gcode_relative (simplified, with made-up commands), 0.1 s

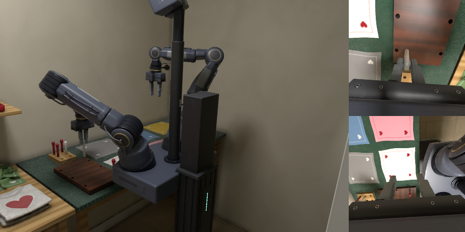R 263 -186 403, 0 0 -100, -100 0 0, 45. L 470 149 156, 1 1 -100, 0 100 1, 17. Base. Camera -712 883 680, 59 -76 -27, -78 -62 4

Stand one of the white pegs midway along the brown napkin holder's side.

T2 G91 G1 X-15.9 Y-5.7 Z0.0 A0.0 B0.0 C0.0 S0.0
